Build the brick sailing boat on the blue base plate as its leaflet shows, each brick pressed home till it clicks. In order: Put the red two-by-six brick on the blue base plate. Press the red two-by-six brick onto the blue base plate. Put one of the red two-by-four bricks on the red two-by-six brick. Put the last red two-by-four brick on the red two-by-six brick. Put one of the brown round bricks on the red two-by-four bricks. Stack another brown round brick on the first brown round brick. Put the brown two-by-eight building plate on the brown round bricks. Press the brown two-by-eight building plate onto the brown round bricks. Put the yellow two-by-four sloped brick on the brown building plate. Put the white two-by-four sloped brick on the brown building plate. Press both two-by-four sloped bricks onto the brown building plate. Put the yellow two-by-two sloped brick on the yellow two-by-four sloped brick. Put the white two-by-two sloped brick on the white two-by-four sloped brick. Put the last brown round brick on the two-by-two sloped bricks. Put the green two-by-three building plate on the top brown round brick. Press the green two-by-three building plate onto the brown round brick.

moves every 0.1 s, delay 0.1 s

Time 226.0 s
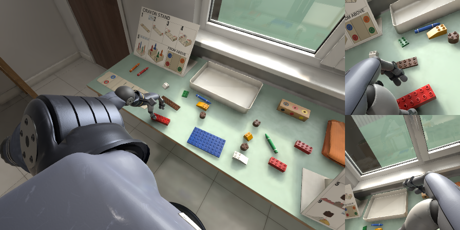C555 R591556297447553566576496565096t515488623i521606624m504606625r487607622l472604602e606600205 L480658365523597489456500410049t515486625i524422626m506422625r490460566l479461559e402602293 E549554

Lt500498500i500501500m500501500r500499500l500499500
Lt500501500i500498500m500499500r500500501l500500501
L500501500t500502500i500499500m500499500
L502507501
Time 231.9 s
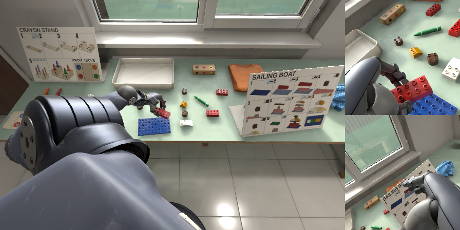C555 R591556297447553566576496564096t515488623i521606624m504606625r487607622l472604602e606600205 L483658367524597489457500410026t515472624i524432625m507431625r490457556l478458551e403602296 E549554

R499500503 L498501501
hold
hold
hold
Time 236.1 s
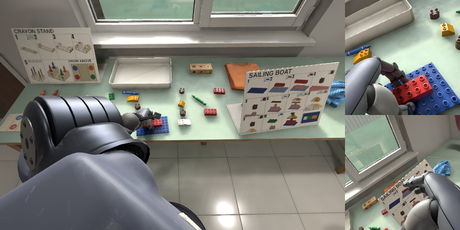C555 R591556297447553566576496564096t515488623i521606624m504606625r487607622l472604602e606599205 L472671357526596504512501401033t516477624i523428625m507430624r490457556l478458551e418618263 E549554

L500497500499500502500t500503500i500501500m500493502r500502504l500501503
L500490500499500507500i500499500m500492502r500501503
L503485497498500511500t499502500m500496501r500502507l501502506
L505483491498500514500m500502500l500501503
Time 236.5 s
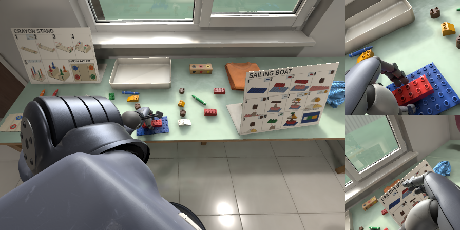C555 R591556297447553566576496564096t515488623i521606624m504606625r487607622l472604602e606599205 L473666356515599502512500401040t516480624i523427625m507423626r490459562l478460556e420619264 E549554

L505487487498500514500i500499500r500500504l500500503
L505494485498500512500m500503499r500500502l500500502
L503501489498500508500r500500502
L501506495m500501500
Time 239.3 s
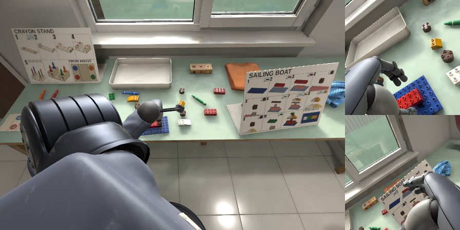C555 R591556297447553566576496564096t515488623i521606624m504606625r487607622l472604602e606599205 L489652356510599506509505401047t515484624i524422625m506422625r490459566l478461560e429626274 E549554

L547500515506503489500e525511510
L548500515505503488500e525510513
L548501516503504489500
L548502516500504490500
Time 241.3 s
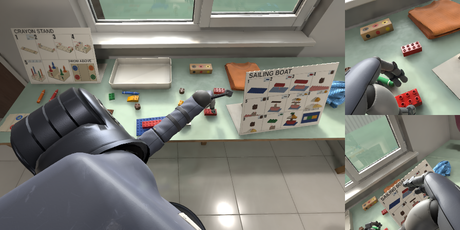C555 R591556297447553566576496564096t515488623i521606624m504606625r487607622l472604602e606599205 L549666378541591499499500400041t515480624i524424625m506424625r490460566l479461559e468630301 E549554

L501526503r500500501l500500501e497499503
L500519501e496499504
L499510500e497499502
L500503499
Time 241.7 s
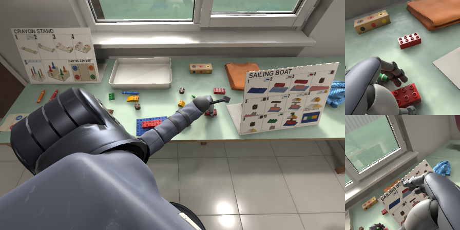C555 R591556297447553566576496564096t515488623i521606624m504606625r487607622l472604602e606599205 L550673378541591500499500400044t515483624i524423625m506423625r490460566l479461560e467630302 E549554

hold
hold
Lt500495500i500503500m500503500r500500499l500500499
Lt501489499i500505500m500505499r500500497l500500498
Lt501483497i499508499m500508498l501500497
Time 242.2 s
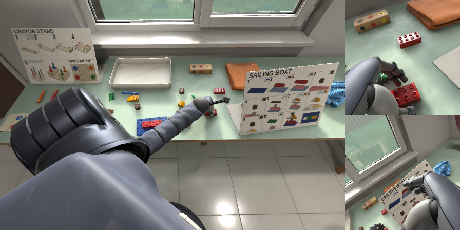C555 R591556297447553566576496564096t515488623i521606624m504606625r487607622l472604602e606599205 L550673378541591500499500400041t515480624i524425625m507424625r490460566l479461559e467630302 E549554

Lt501483496i499509498m499509498r500500497
Lt502477493i499514497m499513497r500500497l501500497
Lt503471489i499517496m499516495r500500497
Lr500500497l500500498
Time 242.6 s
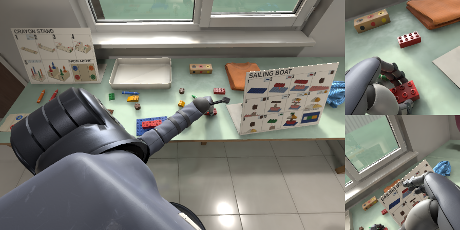C555 R591556297447553566576496564096t515488623i521606624m504606625r487607622l472604602e606599205 L550673378541591500499500400026t516471623i523430625m506430624r490460562l479461556e467630302 E549554

Lt503469487i498518495m500517494r500500497l500500498
Ll500499498
Lt503468487r500499498l500499498
L500498500
L498487500
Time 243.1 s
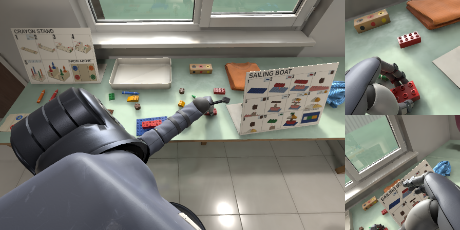C555 R591556297447553566576496564096t515488623i521606624m504606625r487607622l472604602e606599205 L550673378541591500499500400025t516471624i523431625m507431624r490459558l479460552e467630302 E549554

L494476499r499499499l500499499
L480471495502499498500
L466473491504498497500
L455481487505498496500t503468487i498517495m499516494r500499499l500499499
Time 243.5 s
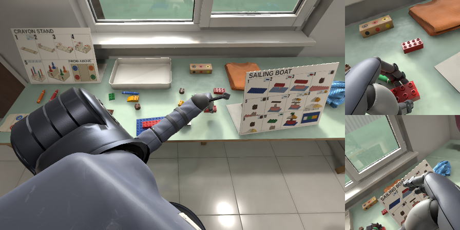C555 R591556297446553566576497565096t515488623i521606624m504606625r487607622l472604602e606599205 L542662376543590503501503400025t516471624i523431625m507431624r490459557l478459551e459631299 E549554

L451489486506499496500
L449494486507498496500
L449496486507498497500e451491470
L449497486505498498500
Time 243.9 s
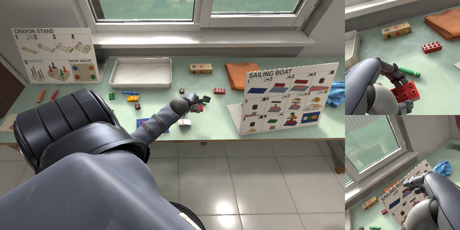C555 R591556297446553566576497565096t515488623i521606624m504606625r487607622l472604602e606599205 L521658370547587513504512401025t515471624i523431625m507431624r490458556l478458551e438629286 E549554

L449496487503498500500
L450496487501498501500
L451496487498498502500
L450496487496497503500
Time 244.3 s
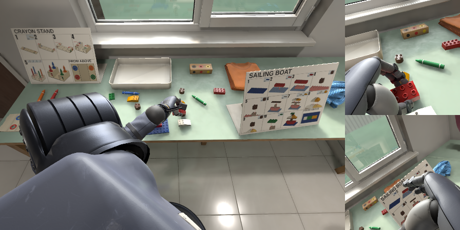C555 R591556297446553566576496565096t515488623i521606624m504606625r487607622l472604602e606599205 L502657365546587516506515401025t515471624i523431625m507431624r490458556l478458551e421621276 E549554

L450497488494497504500e461471490
L450498488493498504500
L451500488492499503500
L455507489493499502500
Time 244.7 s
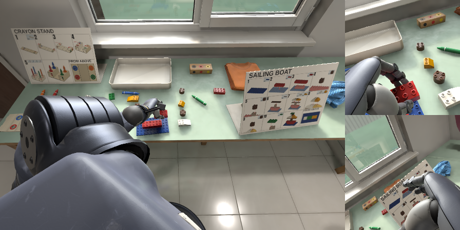C555 R591556297447553566576496565096t515488623i521606624m504606625r487607622l472604602e606599205 L481655360542590510509506401025t515471624i523431625m507431624r490458556l478458551e405608271 E549554

L461515490495498501500
L475521494
L490521497
L499514499
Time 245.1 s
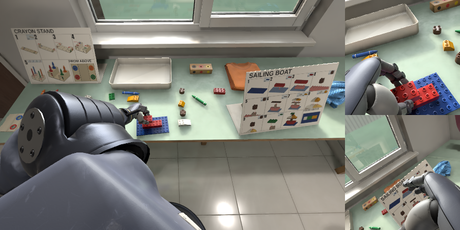C555 R591556297447553566576496565096t515488623i521606624m504606625r487607622l472604602e606599205 L467662356540591505511500401025t515471624i523431625m507431624r490458556l478458551e401602267 E549554

L500505500
hold
hold
hold
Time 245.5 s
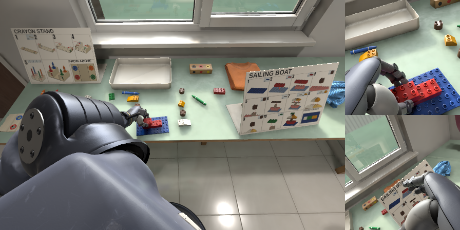C555 R591556297447553566576496564096t515488623i521606624m504606625r487607622l472604602e606599205 L467664356540591505511501401025t515471624i523431625m507431624r490458556l478458551e401603267 E549554

L500501501
hold
L500503501
L499504500
L499507499t504468487i499516496r500499500
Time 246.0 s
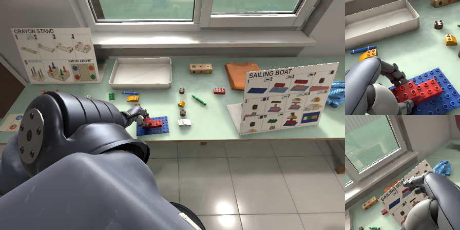C555 R591556297447553566576496564096t515488623i521606624m504606625r487607622l472604602e606599205 L467665356540591505511500401025t515471624i523431625m507431624r490458556l478458551e401603267 E549554

L499510498
L498513498
L498516497
L499514498
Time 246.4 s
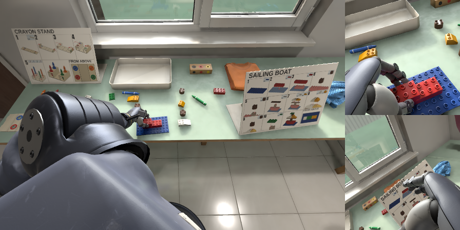C555 R591556297447553566576496564096t515488623i521606624m504606625r487607622l472604602e606600206 L466667357541591506510502401025t517471623i524430625m507431624r490457556l478458551e402604267 E549554

Lt502470488i497517495
L499513498
Lt502469487i497518495
L499512498t501472489i498516495m498515495
L500507499t501477492i498514496m499513496
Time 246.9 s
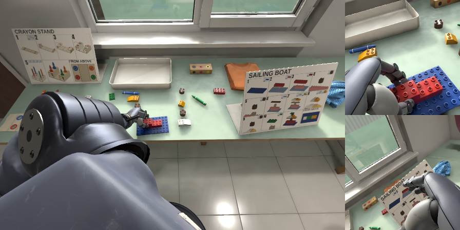C555 R591556297447553566576496564096t515488623i521606624m504606625r487607622l472604602e606600206 L466667357541591506510502401025t517471623i524430625m507431624r490457556l478458551e402604267 E549554

L501502500t500484495i499510498m499509498e499499503
L501501500t500494498i500504499m500503499
L501501500499499500500t501500500i500499500m500499500
Lt501501500i500498500m501498500
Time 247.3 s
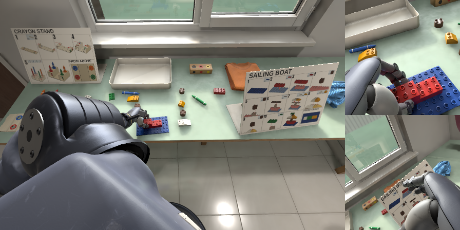C555 R591556297447553566576496564096t515488623i521606624m504606625r487607622l472604602e606599205 L467667356540591505511501401028t516473623i524429625m507430625r490457556l478458551e402604267 E549554

Lt501502500i500497500m500497500
L500501500m500498500
L500498501t500506500i500496500m500496500r500500501l500500501
L502486502t499508500r500502503l500502504
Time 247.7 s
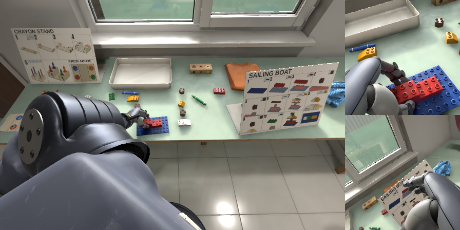C555 R591556297447553566576496564096t515488623i521606624m504606625r487607622l472604602e606599205 L467666356540591505511500401037t517477624i524425625m507425625r490457557l478458551e402604267 E549554

L506474504t498507501m500497500r500503504l500501503
L521471511503501500500t498506501i500498500m499497500r500503504l500501504
L535476520506502499500r500501506
L544485526508503498500l501502504e523527526
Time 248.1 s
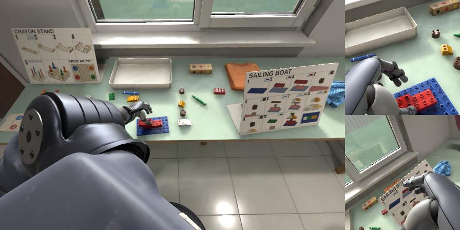C555 R591556297447553566576496564096t515488623i521606624m504606625r487607622l472604602e606599205 L477655363542590510510506401046t515484624i524423625m506422625r490460563l478460556e404607272 E549554

L547494528509503498500e529529527
L548498528509503497500r500500502l501501503
L548499528509502496500
L548499528508502496500
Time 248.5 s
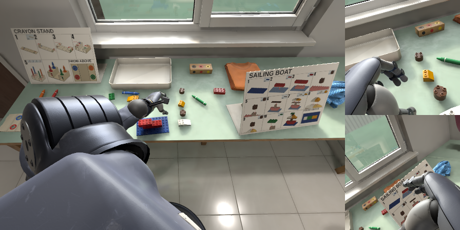C555 R591556297447553566576496564096t515488623i521606624m504606625r487607622l472604602e606599205 L498654375546587519506518402047t515484625i524422625m506422625r490460566l479461559e418619283 E549554

L548499528506503496500
L548499529503503497500e536513533
L548500529501503498500
L548499529498503500500
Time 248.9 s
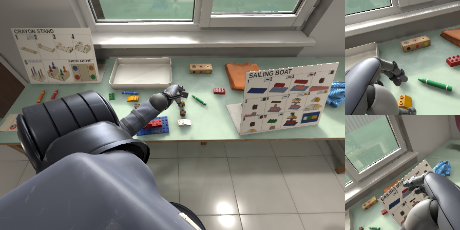C555 R591556297447553566576496564096t515488623i521606624m504606625r487607622l472604602e606599205 L516654386550584521503522403047t515484625i524422625m506422625r490460566l479461559e434625296 E549554

L548499529496503501500
L548498530494503502500
L548499530492503504500
L548499530491502505500
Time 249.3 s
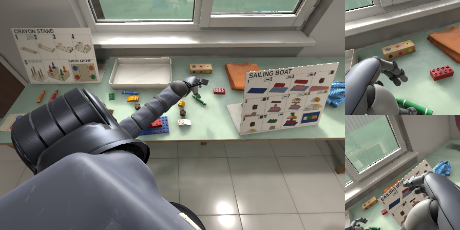C555 R591556297447553566576496564096t515488623i521606624m504606625r487607622l472604602e606599205 L539654400547588509498512401047t515484625i524422625m506422625r490460566l479461559e454624314 E549554

L549499530492502505500
L549501530492502505500
L546504528493502504500
L534510520496502503500
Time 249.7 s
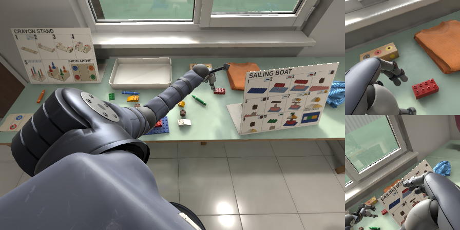C555 R591556297447553566576496564096t515488623i521606624m504606625r487607622l472604602e606599205 L558655412541591498494500400047t515484625i524422625m506422625r490460566l479461559e478614329 E549554

L521515512
L509512505
hold
hold
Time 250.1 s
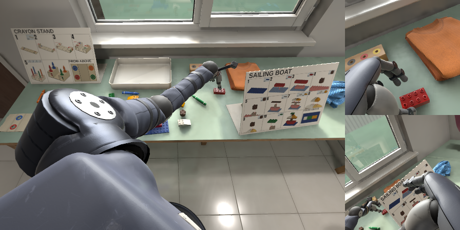C555 R591556297447553566576496564096t515488623i521606624m504606625r487607622l472604602e606599205 L562658415540591497493500400047t515484625i524422625m506422625r490460566l479461559e487609331 E549554

hold
hold
hold
L502508501t500497500i499501500m500501500
L503517503t500492499i499503500m500503500r500499498l500500499
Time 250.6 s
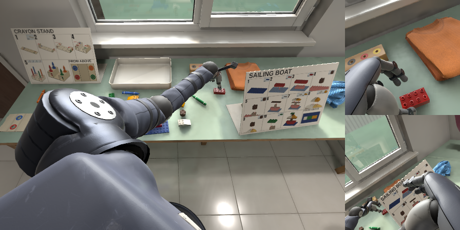C555 R591556297447553566576496564096t515488623i521606624m504606625r487607622l472604602e606599205 L562660415541591498494500400046t515484625i524423625m506422625r490460566l479461559e487609331 E549554

L504524504t500498500i500501500m500501500r500499500l501500500
L503527504t500502500l500500501
L503525502r500500501l500500501
L501519500500500500500
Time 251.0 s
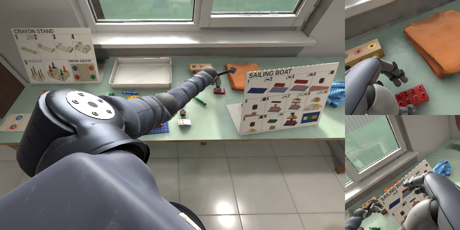C555 R591556297447553566576497564096t515488623i521606624m504606625r487607622l472604602e606599205 L564670416541591497493500400044t515482624i524424625m506423625r490459566l479461560e494605333 E549554

L500509499
hold
L499500500
Lt500498500i500502500m500502500
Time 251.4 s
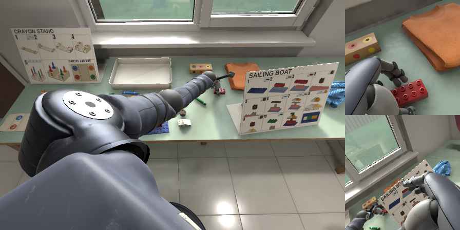C555 R591556297447553566576496564096t515488623i521606624m504606625r487607622l472604602e606599205 L564673416541591497493500400045t515483624i524424625m506423625r490460566l479461560e495604333 E549554

Lt500495500l500500499
L500500500t501489498i499505499m500504499r500500497l500500498
Lt501484497i499507499m500507499l501500497
Lt500503501i500499501m500500501r500500501l500500501
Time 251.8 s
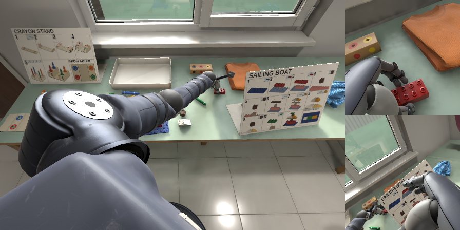C555 R591556297447553566576496564096t515488623i521606624m504606625r487607622l472604602e606599205 L564673416541591497493500400030t516473623i523429625m506427624r490460564l479461558e495603333 E549554

Lt499506501i501497501m500501501
Lt500492498i500504499m500504499r500500501l500500501
Lt502474493i499514497m500512497r500500497l501500498
Lt504465487i498518495m499516494
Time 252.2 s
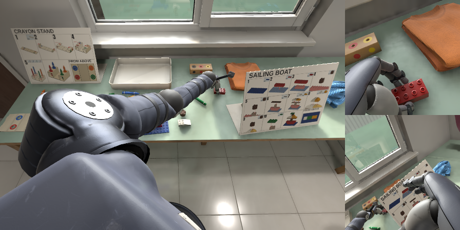C555 R591556297447553566576496564096t515488623i521606624m504606625r487607622l472604602e606599205 L564673416541591497493500400027t515472623i524430625m506430624r490460565l479461559e495603333 E549554

Lt503470488r500500497l501500497
Lt503469487i498518495m499517494r500500497
Ll501500497
Lr500500497
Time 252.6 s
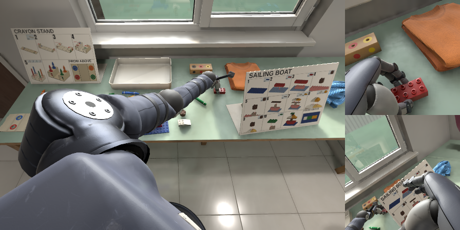C555 R591556297447553566576496564096t515488623i521606624m504606625r487607622l472604602e606599205 L564673416541591497493500400025t515471623i523430625m506430624r490460561l480461555e495603333 E549554

Ll500500498
L500498500r500499497l500500498
L499487499
L495476497
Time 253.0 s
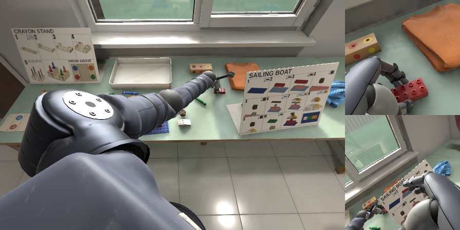C555 R591556297447553566576497564096t515488623i521606624m504606625r487607622l472604602e606599205 L564671416541591497493500400025t515471623i523430625m506430625r491459558l479461553e494605332 E549554

L485473490502499499500r499499499l500499499
L475477483503498497500e453529486
L467483477504498496500
L460488472506498495500r500499499l500499499
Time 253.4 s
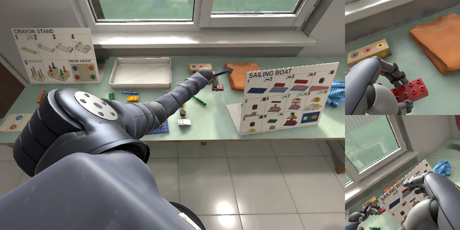C555 R591556297446553566576497565096t515488623i521606624m504606625r487607622l472604602e606599205 L553660409544590504496506400025t515471623i523430625m506430625r490458557l479460552e476616326 E549554

L455493469508498495500
L454496468508498495500
L454497467508497496500
L454497468506497497500
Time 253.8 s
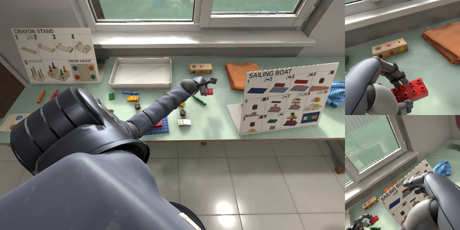C555 R591556297446553566576497565096t515488623i521606624m504606625r487607622l472604602e606599205 L533658395549586516501518402025t515471623i523430625m506430625r490458556l478459551e453626310 E549554

L454498468504497498500
L455498469502497499500e457500464
L455498469500497500500e459495467
L455497470498497502500e460491471
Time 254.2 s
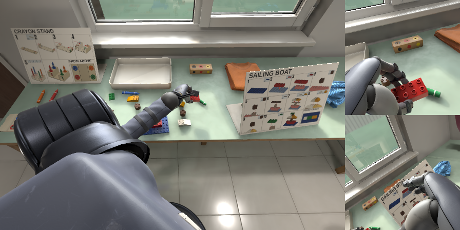C555 R591556297446553566576497565096t515488623i521606624m504606625r487607622l472604602e606599205 L514656382549585520505520402025t515471623i523430625m506430625r490458556l478459551e435626295 E549554

L455497470495497503500
L455497470493497504500
L455497470492497504500
L455498470491497504500
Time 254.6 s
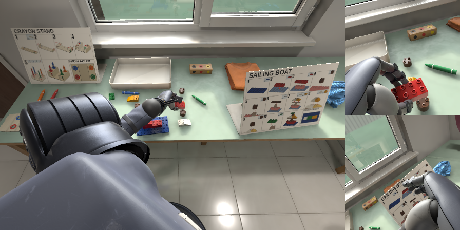C555 R591556297447553566576496565096t515488623i521606624m504606625r487607622l472604602e606599205 L495655368544589514509511401025t515471623i523430625m506430625r490458556l478459551e419620283 E549554

L456503471491497504500e466475478
L459511474493498503500e471475476
L468518480495498501500e481482477
L482523488
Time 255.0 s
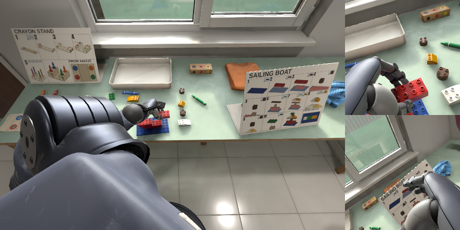C555 R591556297447553566576496565096t515488623i521606624m504606625r487607622l472604602e606600205 L481659359541591507512503401025t515471623i523430625m506430625r490458556l478459551e408611273 E549554

L493521495
hold
L500503500500500501500
hold
